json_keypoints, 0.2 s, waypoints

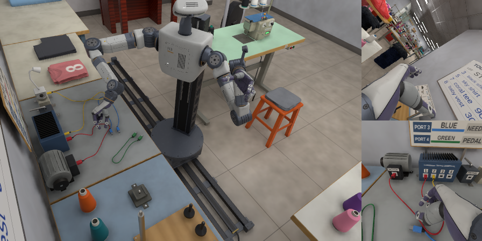R 635 -159 863, 39 41 -82, 73 -68 0, 6, tips 15 32 125, 16 62 125, 6 44 74, -10 40 66, -21 39 59. L 448 433 1267, 96 -23 13, -24 -97 1, 96, tips 15 12 123, 21 -106 124, 4 -106 125, -13 -107 122, -28 -104 102. Base. Camera 1267 570 1851, -65 -28 -71, -47 88 8
{"right": {"points": [589.0, -208.8, 961.6, 625.8, -150.1, 862.7, 645.1, -168.1, 862.7], "thumb": [15.1, 31.6, 124.5], "index": [15.7, 62.1, 125.3], "middle": [6.4, 43.8, 74.1], "ring": [-9.7, 40.3, 65.8], "little": [-21.4, 39.1, 59.3]}, "left": {"points": [332.1, 461.6, 1251.4, 434.0, 377.1, 1267.8, 461.5, 489.8, 1267.0], "thumb": [15.0, 12.0, 123.1], "index": [21.1, -105.7, 124.2], "middle": [4.0, -106.2, 125.3], "ring": [-12.6, -106.9, 121.5], "little": [-28.2, -104.4, 102.2]}, "base": [0.0, 0.0, 0.000]}

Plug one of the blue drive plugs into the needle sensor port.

{"right": {"points": [555.6, -198.9, 946.4, 587.3, -133.2, 849.8, 612.6, -153.4, 849.8], "thumb": [15.1, 27.2, 124.5], "index": [15.0, 65.5, 125.3], "middle": [6.3, 43.7, 73.9], "ring": [-9.8, 40.3, 65.9]}, "left": {"points": [332.4, 460.8, 1251.8, 434.2, 376.5, 1268.1, 461.7, 489.2, 1267.3]}, "base": [0.0, 0.1, 0.000]}
